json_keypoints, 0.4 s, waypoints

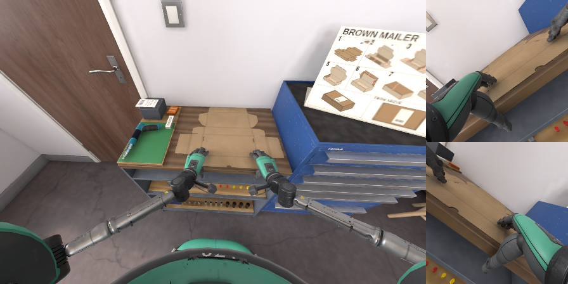R 469 -167 769, 45 14 -88, 88 13 46, 96, tips 15 -12 123, 21 106 124, 4 106 125, -13 107 122, -28 104 102. L 467 69 770, 45 -14 -88, -88 13 -46, 96, tips 15 12 123, 21 -106 124, 4 -106 125, -13 -107 122, -28 -104 102. Base. Head 3 45. Camera 112 4 1350, 65 4 -76, 5 -100 0
{"right": {"points": [414.9, -182.9, 875.2, 417.7, -174.0, 742.3, 519.4, -159.4, 796.0], "thumb": [15.0, -12.1, 123.1], "index": [21.1, 105.7, 124.2], "middle": [4.0, 106.4, 125.3], "ring": [-12.5, 106.7, 121.6], "little": [-28.1, 104.4, 102.2]}, "left": {"points": [413.5, 85.6, 876.1, 416.6, 76.7, 743.2, 518.2, 62.0, 797.1], "thumb": [15.0, 12.0, 123.1], "index": [21.1, -105.7, 124.2], "middle": [4.0, -106.2, 125.3], "ring": [-12.5, -106.9, 121.5], "little": [-28.1, -104.4, 102.2]}, "base": [0.0, 0.0, 0.000], "head": [0.055, 0.791]}

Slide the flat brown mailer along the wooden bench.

{"right": {"points": [406.3, -182.1, 860.5, 411.0, -173.1, 728.3, 509.7, -159.4, 780.7], "thumb": [14.9, -12.0, 123.1], "index": [21.1, 105.6, 124.2], "middle": [3.9, 105.3, 125.5], "ring": [-12.6, 106.7, 121.6]}, "left": {"points": [405.8, 85.9, 860.6, 410.6, 77.0, 728.5, 509.0, 62.2, 780.9]}}
